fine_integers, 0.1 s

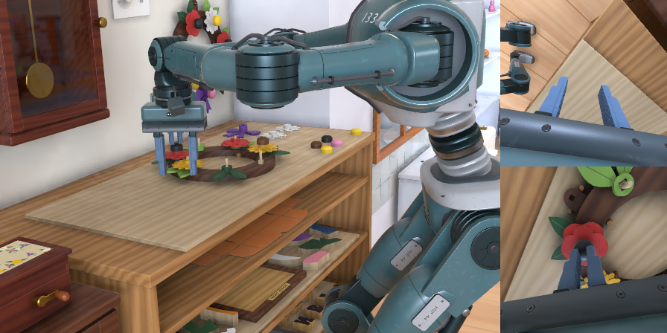R 574 -299 82, 1 0 -100, -95 -33 -1, 10. L 475 182 146, 0 0 -100, 100 2 0, 46. Base. Camera 235 1350 492, 9 -96 -28, -100 -8 -4
57433,-29929,8199,-25568,18213,-126,1040,47510,18157,14650,21961,22385,-10,4563,0,0,0

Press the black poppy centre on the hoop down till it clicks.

57340,-30036,6503,-25622,18238,-27,997,47674,18097,14542,21982,22406,-30,4563,-3,-4,1
